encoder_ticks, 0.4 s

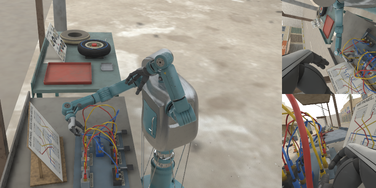R joints 70 14 -49 40 119 -79 -26, 562 -34 928, -60 61 -52, 64 75 15, 9, tips 21 30 106, 18 63 107, 6 45 63. L joints 149 54 -70 83 125 -102 -49, 387 277 1393, 58 5 -81, 0 100 6, 96, tips 15 12 123, 21 -106 124, 4 -106 125. Torso joints 265. Base. Camera 944 1572 2153, -37 -79 -49, -92 39 7
2845,2209,1494,2504,3397,1151,1750,9,21,30,106,18,63,107,6,45,63,3740,2667,1252,2996,3472,892,1492,96,15,12,123,21,-106,124,4,-106,125,265,0,0,2048

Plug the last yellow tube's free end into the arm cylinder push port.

2894,2318,1495,2521,3450,1102,1785,14,19,27,106,18,67,108,6,44,73,3741,2667,1252,2996,3472,892,1492,96,15,12,123,21,-106,124,4,-106,125,265,0,0,2048
